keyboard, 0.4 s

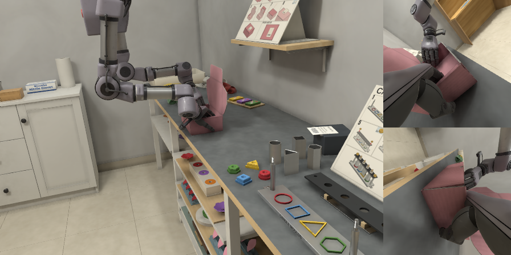R 49 494 1391, 65 73 20, -20 -9 98, 21, tips 15 30 124, 22 65 125, 5 67 125, -12 65 122, -32 66 109. L -23 490 1607, 16 99 -6, -21 9 97, 27, tips 15 -26 124, 22 -69 125, 5 -68 126, -13 -68 121, -33 -69 109. Base. Camera 1318, -3 33 94, 100 8 0

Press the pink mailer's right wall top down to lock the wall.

R> f9 s1 k1 l2 x1 thumb 0 -2 1 index 0 -1 0 middle 0 -2 0
